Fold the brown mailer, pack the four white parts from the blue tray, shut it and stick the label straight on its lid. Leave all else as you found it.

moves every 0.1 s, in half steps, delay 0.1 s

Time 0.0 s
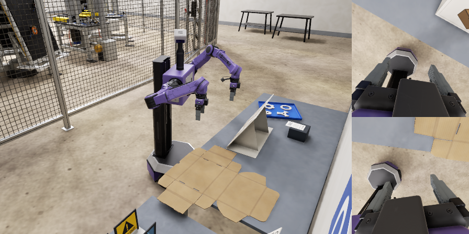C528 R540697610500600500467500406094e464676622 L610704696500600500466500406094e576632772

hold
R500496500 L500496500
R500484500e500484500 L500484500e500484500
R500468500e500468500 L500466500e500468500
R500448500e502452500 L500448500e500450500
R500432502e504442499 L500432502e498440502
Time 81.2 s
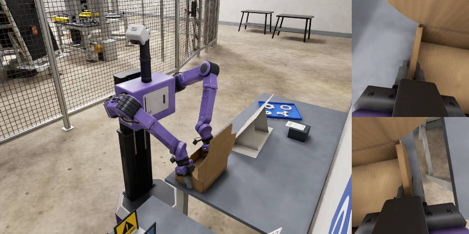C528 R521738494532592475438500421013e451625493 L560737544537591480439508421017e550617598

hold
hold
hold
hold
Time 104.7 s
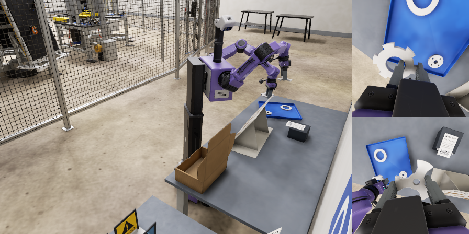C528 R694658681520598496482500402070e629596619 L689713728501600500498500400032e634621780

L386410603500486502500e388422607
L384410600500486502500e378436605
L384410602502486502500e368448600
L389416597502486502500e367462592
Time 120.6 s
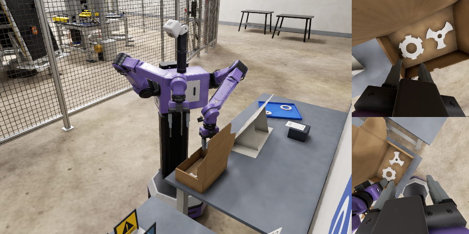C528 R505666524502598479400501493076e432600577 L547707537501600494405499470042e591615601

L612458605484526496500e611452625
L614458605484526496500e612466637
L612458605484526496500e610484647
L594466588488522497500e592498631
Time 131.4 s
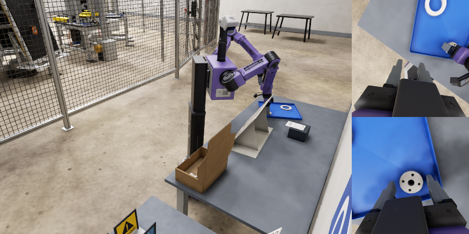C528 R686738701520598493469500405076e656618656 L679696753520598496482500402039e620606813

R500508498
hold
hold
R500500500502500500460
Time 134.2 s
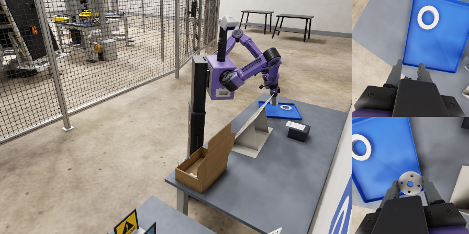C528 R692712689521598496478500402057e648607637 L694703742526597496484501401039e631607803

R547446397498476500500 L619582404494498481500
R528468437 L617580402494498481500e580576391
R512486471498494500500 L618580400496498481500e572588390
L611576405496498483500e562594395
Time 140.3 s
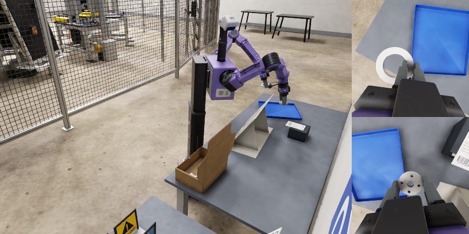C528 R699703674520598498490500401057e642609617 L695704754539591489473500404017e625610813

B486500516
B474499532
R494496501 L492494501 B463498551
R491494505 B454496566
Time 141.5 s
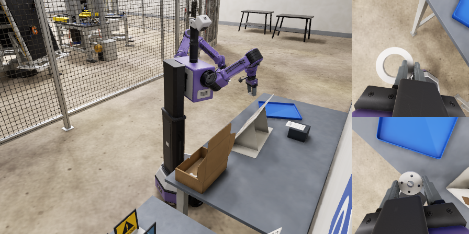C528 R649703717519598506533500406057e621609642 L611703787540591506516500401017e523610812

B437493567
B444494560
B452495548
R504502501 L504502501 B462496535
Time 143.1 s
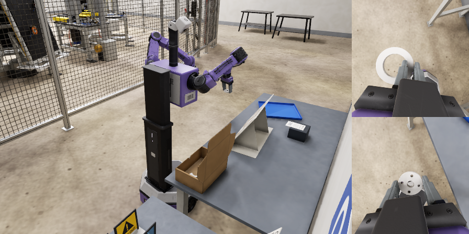C528 R607703730517598512558500419057e601609650 L550703786537591518543500410017e459610785

hold
B499500499
B494500493
B487500483
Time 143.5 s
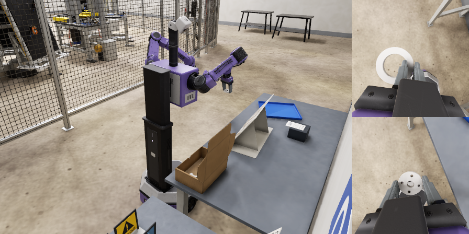C528 R607703730517598512558500419057e601609650 L550703786537591518544500410017e458610785

B479501469
R497496494 L499496494 B471501455
B463502444
R501498494 B456503434
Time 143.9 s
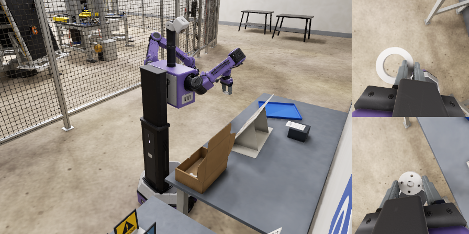C528 R604704716517598511553500415057e590609632 L551704776538591515537500407017e460610779

B450505425
R499498496 B444505420
L498498498 B439506416
B436507413
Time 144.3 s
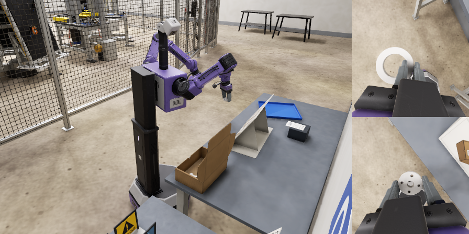C528 R595704679519598507535500406057e564609598 L555704748540591508519500402017e466609768

B433508410
B431508411
B431507413
B432507415
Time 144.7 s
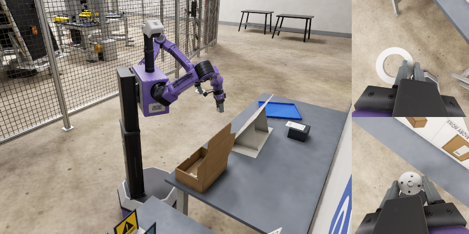C528 R576704640520598503514500401057e533609571 L552704716541591499497500400017e470609757

B434507418
L500500502 B436507420
B440506427
B444505434
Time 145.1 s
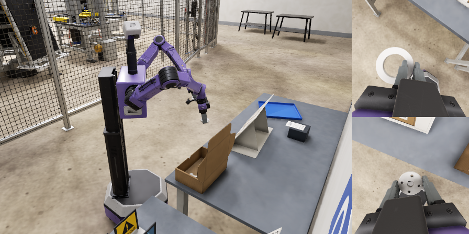C528 R544703603521598498490500401057e487609547 L540703683539591489473500404017e471609742

B450504441
L501500504 B456504447
B463503455
R504502502 B470503466
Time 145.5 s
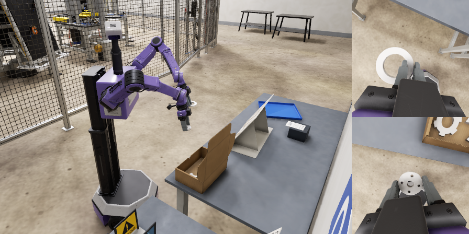C528 R511703579520598494470500405057e440609535 L523703658536591481454500411017e467609729

L502502502 B479502478
B487502488
R505500505 L503502506
hold
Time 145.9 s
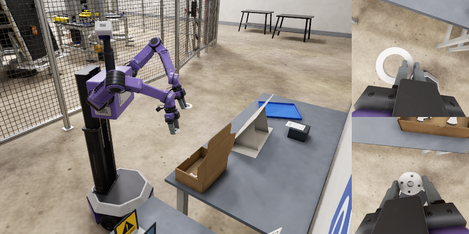C528 R500703573520598493464500407057e430609534 L516703651535591479448500414017e465609727

hold
hold
hold
hold
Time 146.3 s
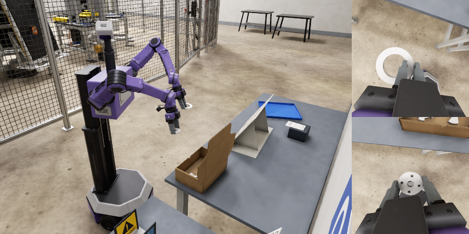C528 R501703574519598492464500407057e430609535 L517704652535591479449500414017e465610728

L500500500
hold
hold
hold
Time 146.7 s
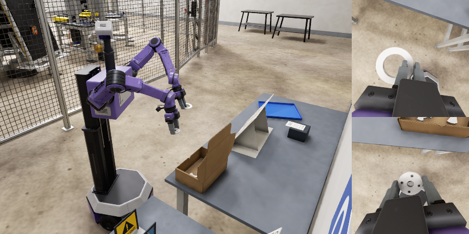C528 R500703573519598492464500407057e430609534 L516703652535591479448500414017e465609727

B500500500
B503500496
B511500485
B523499469
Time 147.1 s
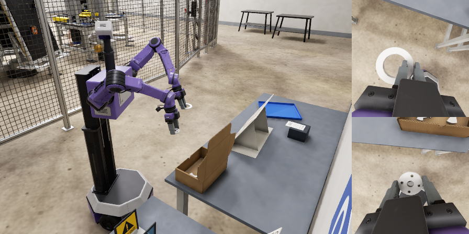C528 R500703573519598492464500407057e430609534 L516703652535591479448500414017e465610727

R504504497 L504502497 B534498448
L507504493 B544497431
R503504492 B551496421
R499500494 B556495415
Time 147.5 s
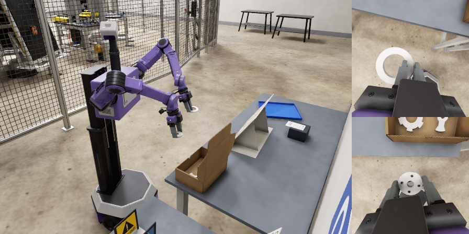C528 R504703560518598490455500411057e431609528 L529703636533591475440500420017e485609716

B559494412
L498498498 B559494414
R498500498 B556494420
B550495429
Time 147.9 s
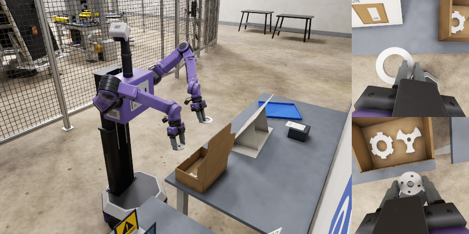C528 R505703528516598487436500423057e426609514 L546703597526591469424500435017e521609685

B543495441
B533496455
R497496506 L497498506 B521497472
R499496506 L499498508 B510497491
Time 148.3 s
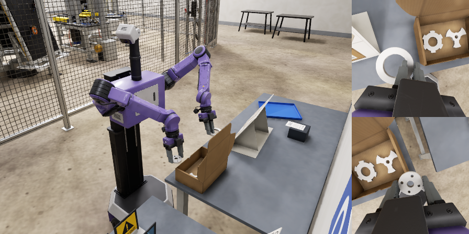C528 R501704504513598485423500436057e420609504 L553704564520591465414500450017e544609656

R501496508
hold
L499498504
hold
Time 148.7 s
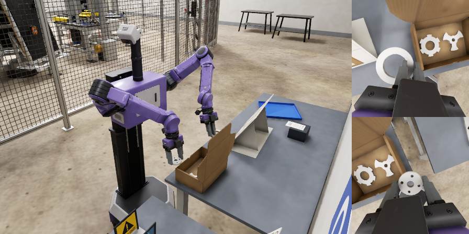C528 R501703502513598484422500437057e421609503 L554703562520591464413500451017e547609653

hold
R539522511502494502500 B500500500
R580544524504490502500
R614572539504482502500e626556508
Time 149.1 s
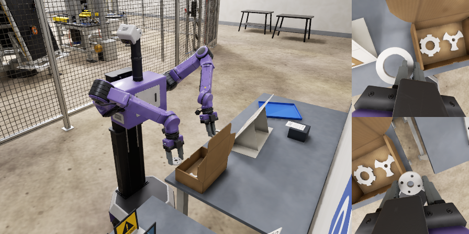C528 R502704502513598484423500437057e421609503 L554703562520591464413500451017e547609653

R627596544504476502500e634576511
R622616540500470498500e626590512
R607626532499468494500e609598512
R576614522497474492500e579584510
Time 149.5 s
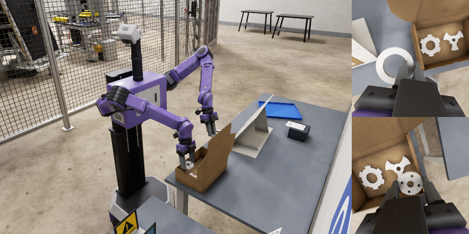C528 R519716507512599487430499429057e441619504 L554704562520591464413500451017e547609653

R543596513e552564507
R519572506e530544504
R506554503
R502538500
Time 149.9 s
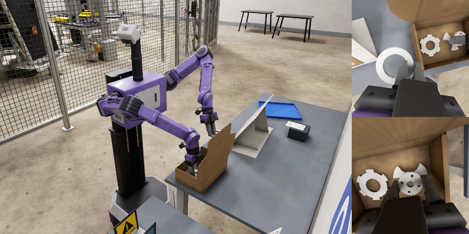C528 R528732510516598488438500422057e451630506 L554703562520591464413500451017e547609653

R500524500
R500514500
hold
hold
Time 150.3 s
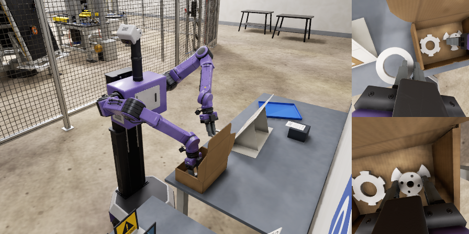C528 R529737510517598488438500421057e453633506 L554703562520591464413500451017e547610653

hold
R498502500500500500511
hold
hold
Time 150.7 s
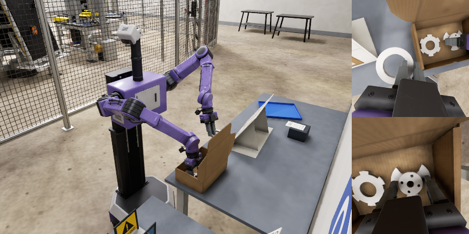C528 R529737510517598487438500421068e453633506 L554703562520591464413500451017e547610653

hold
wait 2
R500494500
R500482500
R500462500
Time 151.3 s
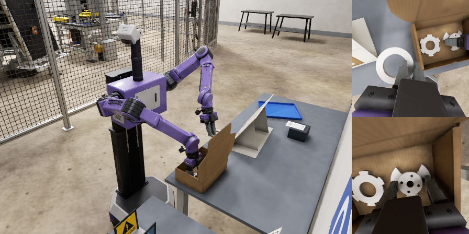C528 R528737510517598487438500421068e453633506 L554703562520591464413500451017e547610653

R500440500
R500412500e472456496 L491504479500504500500
R500384500e462446497 L473514440500510500500
R493362495500500500495e448436495 L454526399500516500500
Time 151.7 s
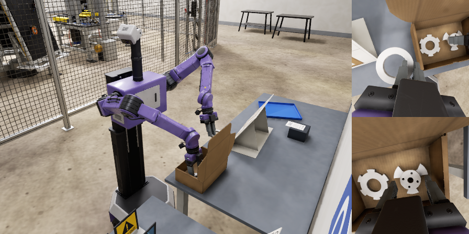C528 R529728510517598487438500421068e451628506 L554704561520591464412500452017e547610653

R476354483e434432494 L440538371500518500500
R451362470500500500489e413432487 L433548358500516500500
R425380454498500498500e392440478 L429558358498512500500
R402398443496498498489e372452474 L437580375498510500500
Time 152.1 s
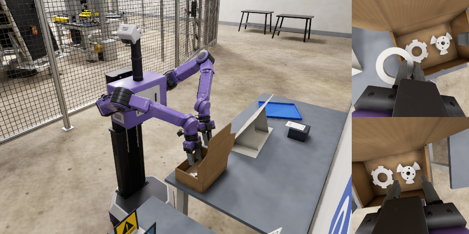C528 R525707507517598487438501421052e442619505 L546709543517592464409500459017e546612635

R387412433496500498500e360466472 L449608407
R382418431496500498489e352478475 L465620441
R380422428496500498500e349490479 L481610471
R399436441498500498500 L491586489498502500500
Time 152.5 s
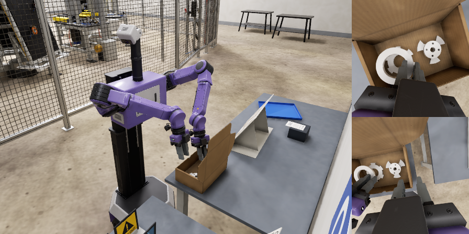C528 R509693498520597485438500421030e422612501 L538725529515592463407500462017e543621615

R430458461 L498562498
L500544502
L502532502
L502520500
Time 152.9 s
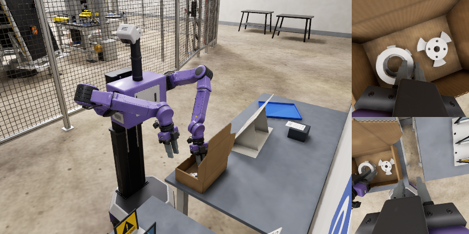C528 R498686492521597485439501421030e406612499 L538734528515591462407500463017e542627609

hold
hold
L500504502
L500504502
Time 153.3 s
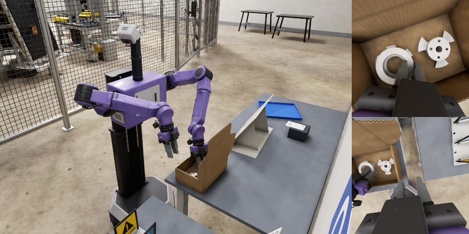C528 R498686491521597485438501421030e405612499 L538736528516591462407501463017e541627608

hold
hold
L500504502502500502511
hold
hold
